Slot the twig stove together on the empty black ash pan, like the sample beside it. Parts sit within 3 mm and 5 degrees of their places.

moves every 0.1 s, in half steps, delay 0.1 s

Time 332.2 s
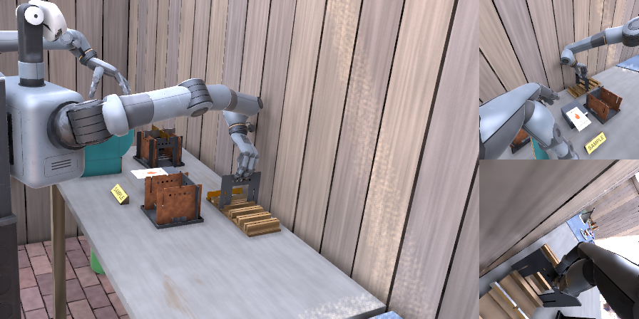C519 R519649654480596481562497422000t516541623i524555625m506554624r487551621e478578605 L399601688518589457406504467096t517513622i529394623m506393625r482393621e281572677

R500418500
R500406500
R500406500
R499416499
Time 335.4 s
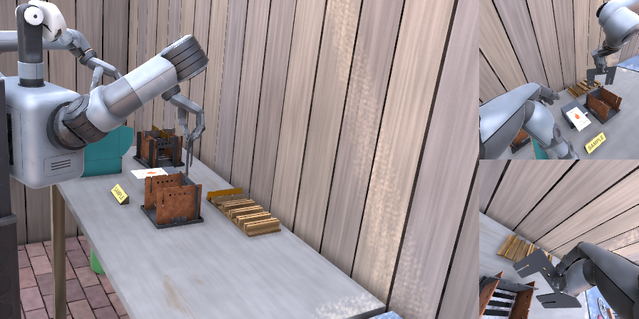C519 R474615636508597477598496519000t517541623i524556625m506553624r487550621e476544563 L399601688518588457406504467096t517513622i529394623m506393625r482393621e281572677

R446504479500464500500
R445506477500464500500t506535481m500492496r501492496
R446508479500464500500
R449512479500466500500
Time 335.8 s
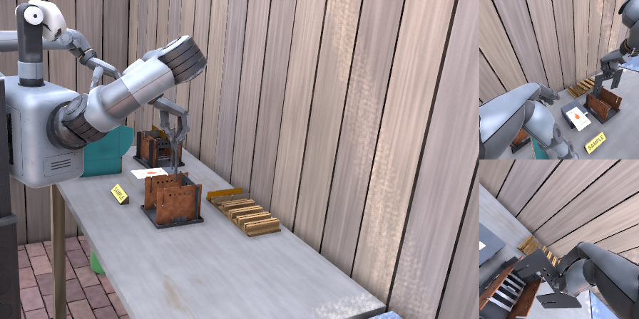C519 R462617631514597481589496545000t517541623i524556625m506553624r487550621e475544555 L399601688518589457406504467096t517513622i529394623m506393625r482393621e281572677

R456514481501470501500
R465516485500478503500
R478518490499486501500
R489512497500492500500
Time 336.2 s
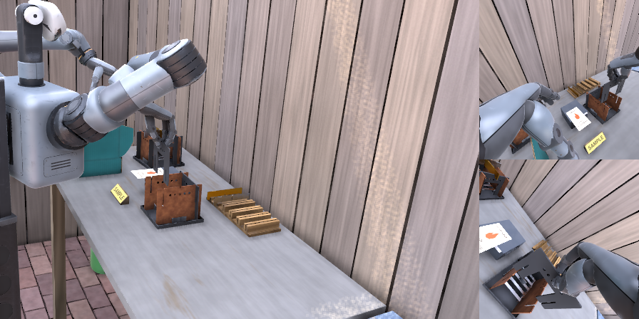C519 R453621627517597484578496562000t517541623i524556625m506553624r487550621e475546551 L399601687518589457406504467096t517513622i529394623m506393625r482393621e281572677

hold
hold
hold
hold
R502500496501498501500
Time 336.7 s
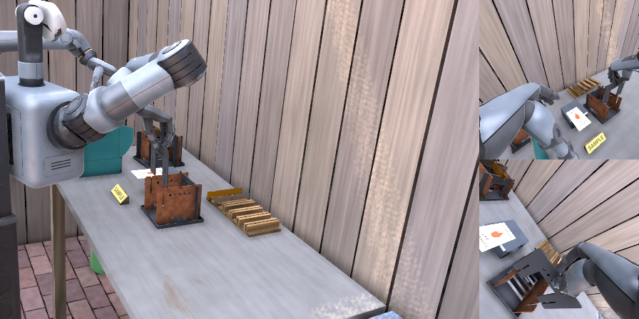C519 R453622627518597485577496564000t517541623i524556625m506553624r487550621e475546551 L399601688518589457406504467096t517513622i529394623m506393625r482393621e281572677

R502500496504498504500e497504476
R500502494504496504500e473476470
R505498493504496504500e449450468
R503498494e452452476
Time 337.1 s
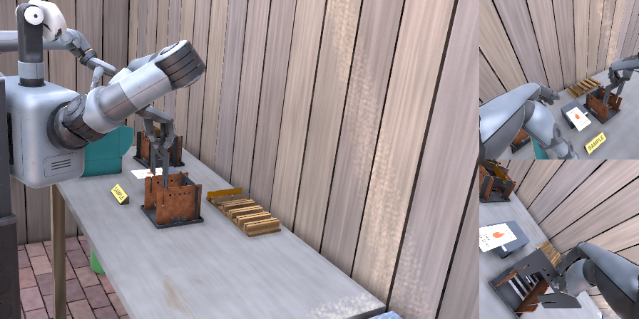C519 R453622627516598487576496565000t517541623i524556625m506553624r487550621e473544547 L399601688518589457406504467096t517513622i529394623m506393625r482393621e281572677

R500502497e468466494
R500508500e477476505
R501506501e478476506
R504502496e472474499
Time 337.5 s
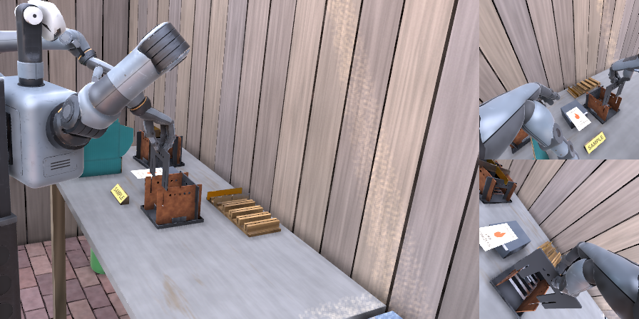C519 R453623626515598488575497566000t517541623i524556625m506553624r487549621e465536545 L399601688518589457406504467096t517513622i529394623m506393625r482393621e281572677

R508500490500502500500e462470491
R505500490e471478494
R502502496499500499500e484486503
R497504503497500497500e493490517
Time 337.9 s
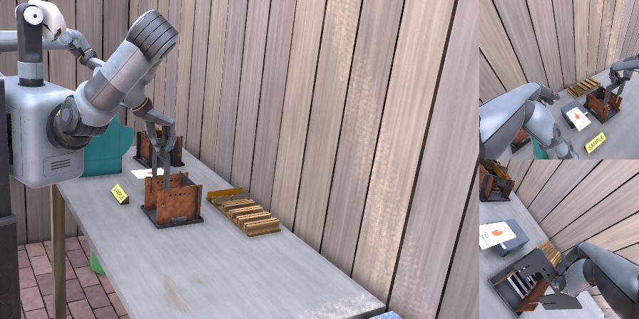C519 R454624625515598488576497565000t517541623i524556625m506553623r487549620e459531544 L399601688518589457406504467096t517513622i529394623m506393625r482393621e281572677

R495504510496500498500e499492528
R494510511496500498500e503494533
R494514511e504496534
R494514505e505500523
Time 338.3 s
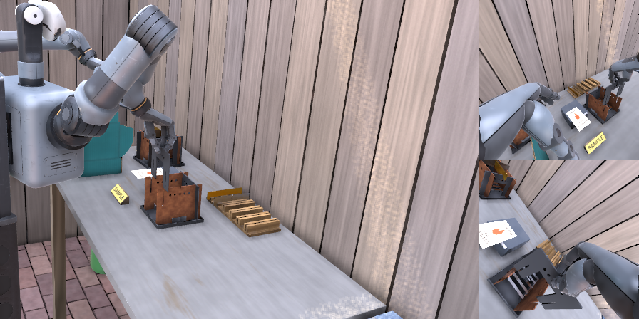C519 R454624626517598486575497566000t517541623i524555625m506553623r487549620e458529549 L399601687518589457406504467096t517513622i529394623m506393625r482393621e281572677

R499514501499500501500
Rt506537479i498477489m500492496r500496498
hold
hold
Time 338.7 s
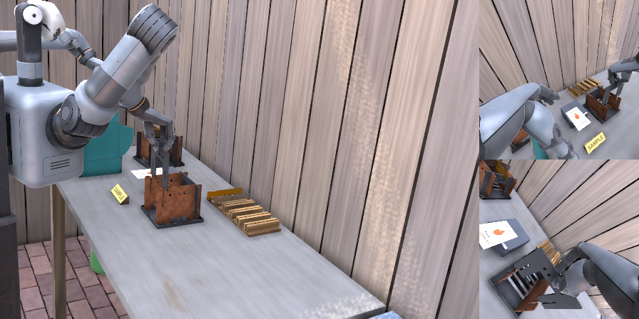C519 R453624627517597485575496565000t517541623i524555625m506553623r487549620e458528551 L399601687519589457406504468096t517513622i529394623m506393625r482393621e281572677

R500498500497498503500e516516488
R500486500498496504500e528530475
R503486500e521522478
R501490499e508508490
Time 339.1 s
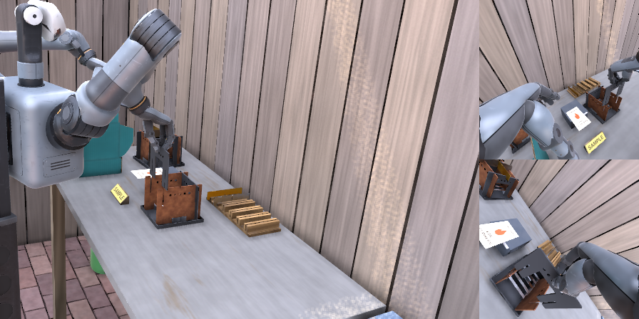C519 R453623627516598485575498567000t517542623i524556625m506553624r487550621e461532548 L399601688519588457406504467096t517513622i529394623m506393625r482393621e281572677

hold
L497500500
hold
hold
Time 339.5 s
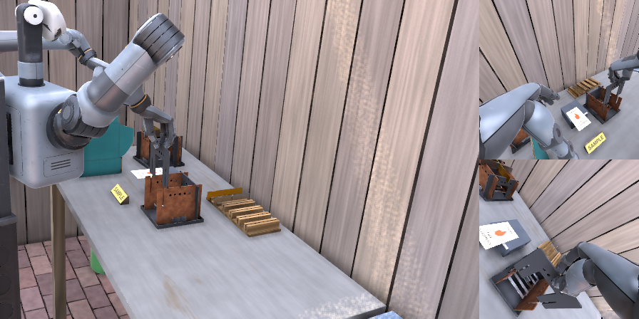C519 R453622627516598485574498567000t517542623i524556625m506553624r487550621e462533547 L399601688519589457406504467096t517513622i529394623m506393625r482393621e281572677

hold
hold
R497496503
R495496507501502499500e504502510
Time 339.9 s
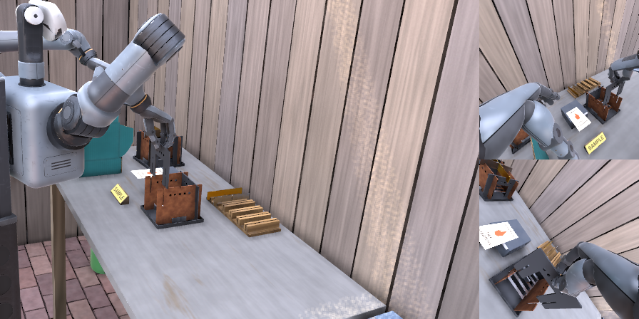C519 R453622627516598485574498567000t517542623i524556625m506553624r487550621e462533547 L399601688518589457406504467096t517513622i529394623m506393625r482393621e281572677

hold
R500498503
hold
hold
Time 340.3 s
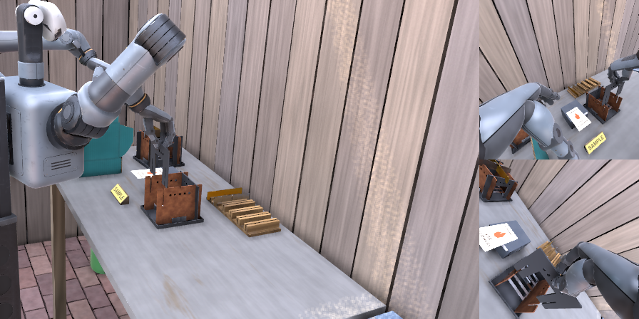C519 R453622628516598485575498566000t517542623i524556625m506553624r487550621e463533548 L399601688518589457406504467096t517513622i529394623m506393625r482393621e281572677

hold
hold
hold
R500500497503500503500
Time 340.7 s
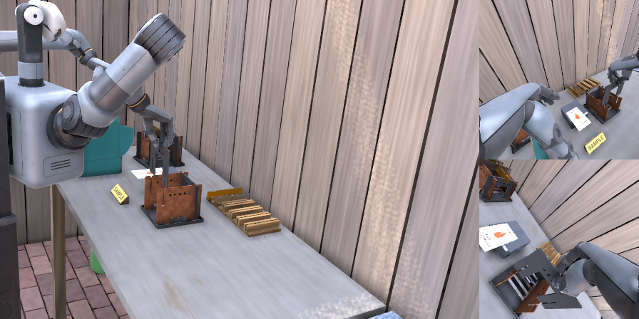C519 R453622628516598485575498566000t517542623i524556625m506553624r487550621e463533548 L399601688518589457406504467096t517513622i529394623m506393625r482393621e281572677

R500500494506500503500e518522481
R500500494507500505500e524528479
R502502493506500503500e519526480
R502502496503500503500e513520488
